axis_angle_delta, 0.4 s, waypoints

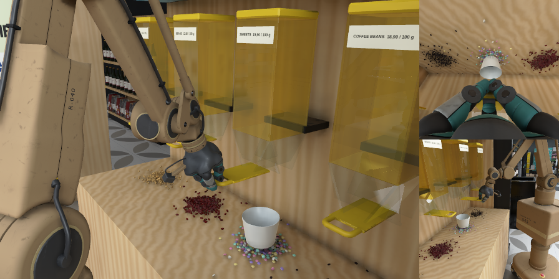R 508 -169 991, 25 -31 -92, 94 28 17, 1, tips 0 -7 118, 7 4 119, -14 8 122. Camera -282 -274 1361, 94 13 -30, 15 -99 1

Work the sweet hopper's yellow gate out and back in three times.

position: 3.5 -3.5 0.3; rotation: -0.76 -0.63 0.16 0.2; gripper: 1.5; thumb: 0.0 2.0 -1.8; index: -2.7 -1.6 -3.6; middle: 2.9 -1.7 -3.2
